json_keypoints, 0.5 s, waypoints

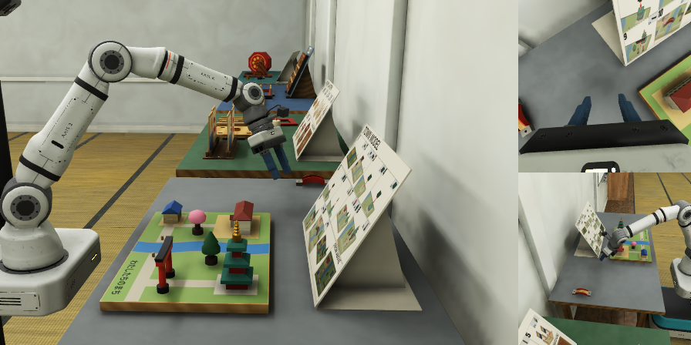R 690 167 107, 41 -24 -88, -50 -87 0, 50. Base. Camera 673 -1194 495, -3 96 -28, 100 3 0
{"arm": {"points": [640.2, 195.1, 212.8, 707.4, 197.2, 107.4, 672.3, 136.4, 107.1]}, "base": [0.0, 0.0, 0.000]}

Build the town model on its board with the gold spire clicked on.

{"arm": {"points": [713.6, 358.4, 198.5, 777.7, 386.3, 94.9, 769.1, 316.6, 94.6]}}
